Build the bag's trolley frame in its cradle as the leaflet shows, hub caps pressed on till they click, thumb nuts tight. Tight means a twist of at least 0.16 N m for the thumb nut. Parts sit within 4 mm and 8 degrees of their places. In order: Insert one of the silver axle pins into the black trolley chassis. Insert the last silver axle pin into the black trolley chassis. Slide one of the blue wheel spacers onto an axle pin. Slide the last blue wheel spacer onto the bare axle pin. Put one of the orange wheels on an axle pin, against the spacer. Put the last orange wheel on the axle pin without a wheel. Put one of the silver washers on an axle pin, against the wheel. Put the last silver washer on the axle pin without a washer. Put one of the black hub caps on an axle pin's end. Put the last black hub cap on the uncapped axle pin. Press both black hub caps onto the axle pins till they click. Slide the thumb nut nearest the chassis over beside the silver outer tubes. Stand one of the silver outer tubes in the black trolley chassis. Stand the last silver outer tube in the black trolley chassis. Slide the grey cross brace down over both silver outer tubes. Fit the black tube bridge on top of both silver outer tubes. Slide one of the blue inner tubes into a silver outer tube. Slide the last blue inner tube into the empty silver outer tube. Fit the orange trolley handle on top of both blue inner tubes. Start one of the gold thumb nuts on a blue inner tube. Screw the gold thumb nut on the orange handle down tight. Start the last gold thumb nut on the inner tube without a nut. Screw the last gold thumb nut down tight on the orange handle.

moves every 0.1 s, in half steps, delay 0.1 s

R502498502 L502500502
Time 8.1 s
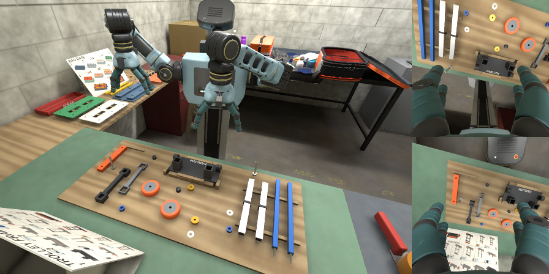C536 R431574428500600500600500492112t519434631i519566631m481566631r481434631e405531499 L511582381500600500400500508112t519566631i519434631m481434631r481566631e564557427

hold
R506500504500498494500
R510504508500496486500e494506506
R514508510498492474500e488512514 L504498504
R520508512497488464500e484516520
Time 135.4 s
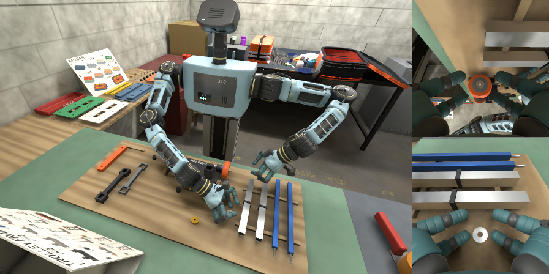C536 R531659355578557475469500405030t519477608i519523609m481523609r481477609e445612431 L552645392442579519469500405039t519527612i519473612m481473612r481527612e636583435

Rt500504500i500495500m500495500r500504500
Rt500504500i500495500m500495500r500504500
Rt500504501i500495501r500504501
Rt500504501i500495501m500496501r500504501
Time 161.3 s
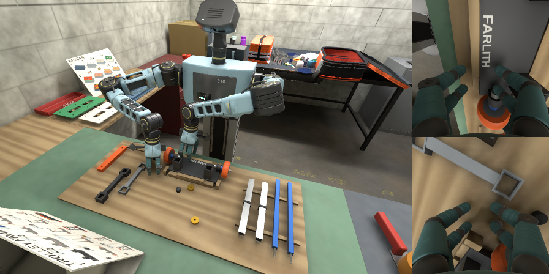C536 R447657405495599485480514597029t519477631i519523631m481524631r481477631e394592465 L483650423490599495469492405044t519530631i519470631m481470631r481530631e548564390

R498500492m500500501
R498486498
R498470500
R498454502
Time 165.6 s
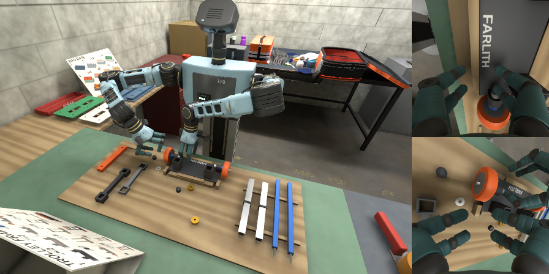C536 R452638411550587503587450496030t519477609i519523609m481523609r481477609e390587478 L483650423490599495469492405044t519530631i519470631m481470631r481530631e548564390

R502518502560568479500
R502518502562566481500
R502518502564562481500
R502520502566560483500 Lr500500499
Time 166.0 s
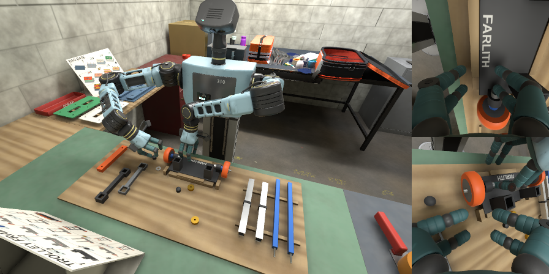C536 R452641411564576510565453440030t519477609i519523609m481523609r481477609e391590477 L483650423490599495469492405044t519530631i519470631m481470631r481530632e548564390

R502522502570558483500
R502524500570554485500e506512484
R502526500568548487500
R502528500556538491500
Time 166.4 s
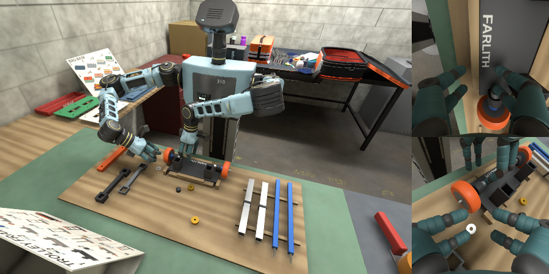C536 R452645411574565514539475411030t519477609i519523609m481523609r481477609e391592476 L483650423491599495469492405044t519530631i519470631m481470631r481530631e548564390

R504534502538526493500
R504530502520514498500
R504520504
R502508502
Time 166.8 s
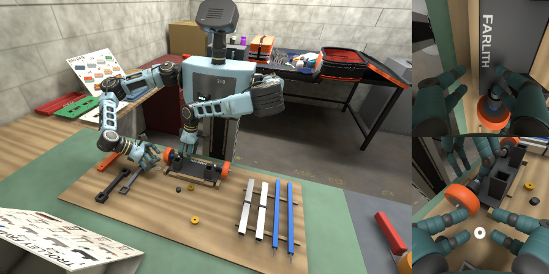C536 R453650411580557517521499402030t519477609i519523609m481523609r481477609e393595474 L483650423491599495469492405044t519530631i519470631m481470631r481530631e548564390

hold
Lr500500501
hold
R504500502
R508514502
R514530502498498500500
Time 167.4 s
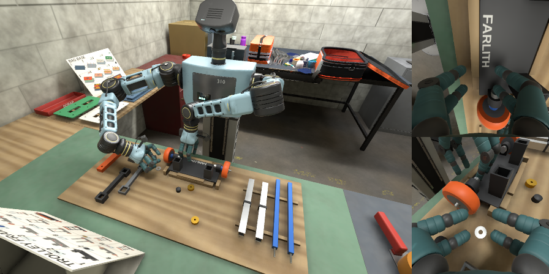C536 R453651411580557517520500402030t519477609i519523609m481523609r481477609e393595473 L483650423491599495469492405044t519530631i519470631m481470631r481530631e548564390

R514540504
R514540504
R508528502500500500500
R506514502 Lr500499499
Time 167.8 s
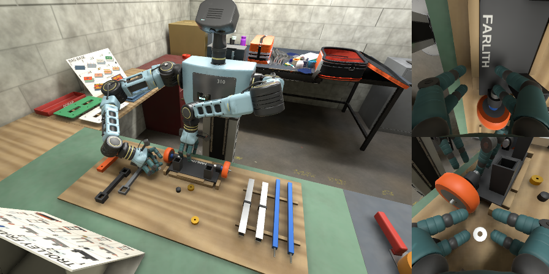C536 R455657412580557517521500402030t519477609i519523609m481523609r481477609e394598472 L483650423491599495469492405044t519530631i519470631m481470631r481530632e548564390

hold
hold
Rt500505500i500495500m500495501r500504501
hold
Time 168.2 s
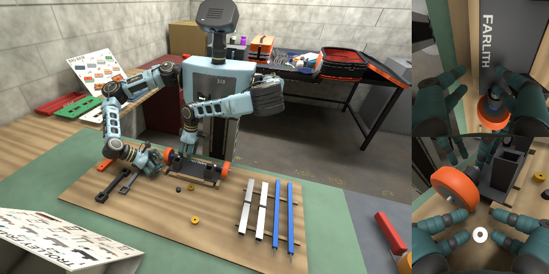C536 R455659412580557517521500402029t519477609i519523609m481523609r481477608e394599472 L483650423491599495469492405044t519530631i519470631m481470631r481529631e548564390

Rt500505500i500495500m500495500r500505500 Lr500501500
Rt500505500i500495500m500495500r500505500
Rt500505500i500495500m500495500r500505500
Rt500505500i500495500m500495500r500505500
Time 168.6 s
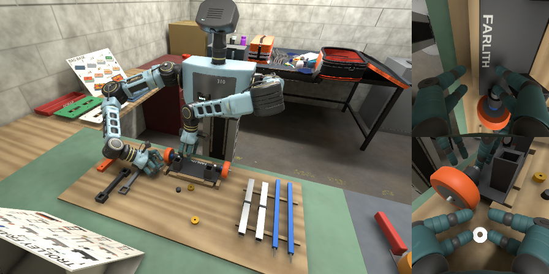C536 R455659412580557517521500402016t519484609i519516609m481517609r481482609e394599472 L483650423491599495469492405044t519530631i519470631m481470631r481530631e548564390

Rt500505500i500495500m500495500r500505500
Rt500505500i500495500m500495500r500505500
Rt500505500i500495500m500499500r500500501
Rt500505500i500495500m500500499r500500499 Lr500501501
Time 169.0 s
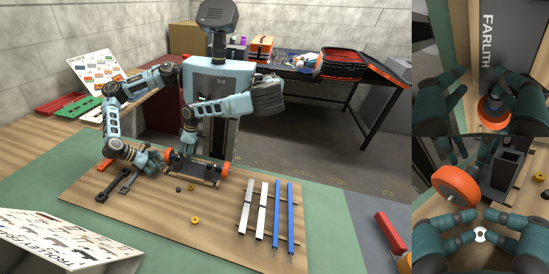C536 R455658412580557517521500402004t519490609i519511609m481513610r481486610e394599472 L483650423491599495469492405044t519530631i519470631m481470631r481530631e548564390

Rt500505500i500495500m500500499r500500499
Rt500501499i500498498m500497498r500503498
Rt500505495i500492492m500489493r500511493
Rt500502497i500495495m500493496r500507496 Lr500499500
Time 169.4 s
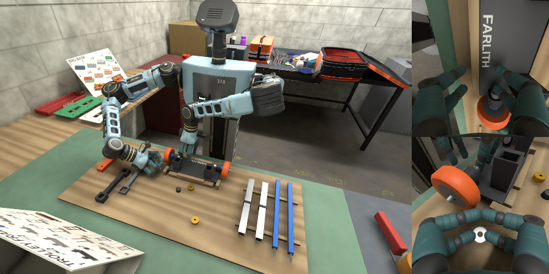C536 R455659412580557517521500402000t519494609i519507609m481513609r481485609e394599472 L483650423490599495469492405044t519530631i519470631m481470631r481531631e548564390

Rt500499500i500500499m500497499r500503499
hold
hold
R500484502496498500500 Lr500500499
R498468504488494500500t500506496i500491494m500488492r500512493
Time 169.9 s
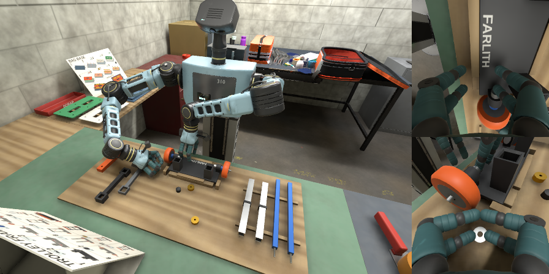C536 R455659412580557517521500402000t519493608i519507608m481513609r481485609e394599472 L483650423491599495469492405044t519530631i519470631m481470631r481530632e548564390

R498460506468482498500t500511490i500484485m500481483r500520483
R498466510446470499500t500512489i500483483m500478480r500522480
R496476514430458499500t500508493i500488489m500481484r500519484e488480530
R496482516422452499500t500504496i500493494m500485489r500515489
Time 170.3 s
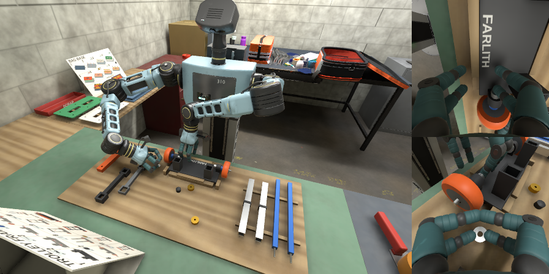C536 R454653412579559515529484406000t519495606i519505606m481513609r481486609e393597475 L483650423491599495469492405044t519530631i519470631m481470631r481530631e548564390

R496484516420448501500t500501499i500497498m500489493r500511493
R496486516420448503500t500498500i500502500m500494496r500506496
R496488516422446505500t500496501i500505502m500497498r500503498
R496490518422444507500t500497501 Lr500499501
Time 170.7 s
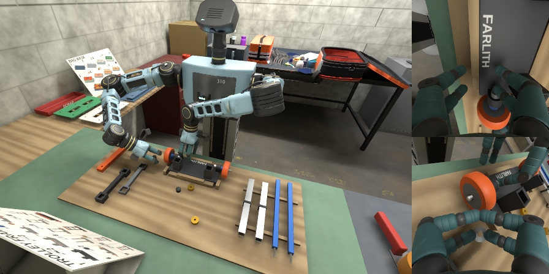C536 R453651415575565508553446435000t519493607i519506606m481513610r481485609e391594481 L483650423491599495469492405044t519530631i519470631m481470631r481530631e548564390

R496490516424442509500t500501499i500499498m500493495r500507495
R496492516424442511500t500508494i500488490m500484487r500516488
R496492516426440513500t500513489i500482482m500478478r500523479
R496494518426438513500m500477476r500523477
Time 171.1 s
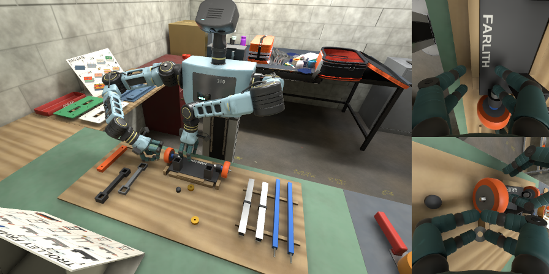C536 R452650417570571501570430485000t519493606i519506605m481513610r481486609e390592487 L483650423491599495469492405044t519530631i519470631m481470631r481530631e548564390

R496494518428438515500t500507494i500490491m500479481r500521482
R496494518430436517500t500504497i500494495m500483486r500517486 Lr500501500
R496496518430436519500t500501499i500498498m500487490r500513490
R496496520432434521500t500498501i500502501m500491494r500509494
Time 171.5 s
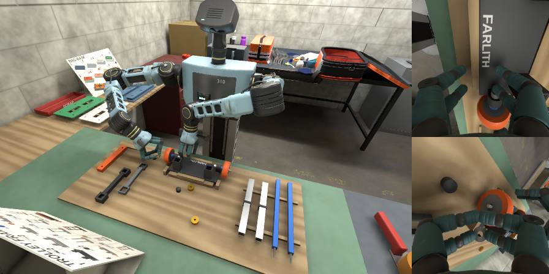C536 R451649420565576494571442540000t519494605i519504603m481513610r481486609e390589493 L483650423491599495469492405044t519530631i519470631m481470631r481530632e548564390

R496498522434434523500t500495503i500507504m500496498r500504498
R498502522436434523500t500495503m500497498r500503498 Lr500500499
R502512522442438523500t500499500i500500501m500493495r500507496
R506524520450446521500t500508494i500489491m500484487r500516488
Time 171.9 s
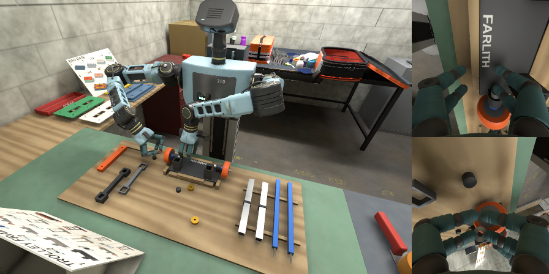C536 R450649423559580487552475581003t519490608i519510606m481513610r481486609e390586499 L483650423491599495469492405044t519530631i519470631m481470631r481530631e548564390

R512538516466464514500t500514488i500481482m500478478r500522479
R516546508t500512490m500477476r500523477
R514536502t500507495i500490492m500479481r500520482
Rt500503498i500495496m500483485r500517486
